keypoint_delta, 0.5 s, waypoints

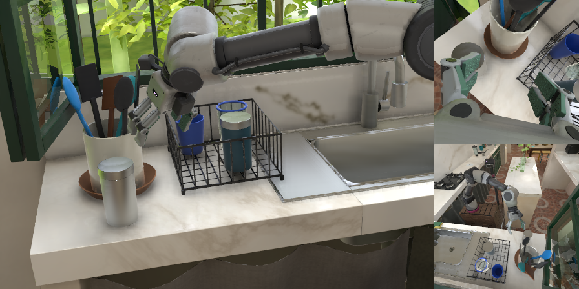R -137 416 1060, -35 83 44, 77 -1 63, 92. Camera 609, -2 40 92, 100 5 0

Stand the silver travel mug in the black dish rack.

R449520435491491504487492509
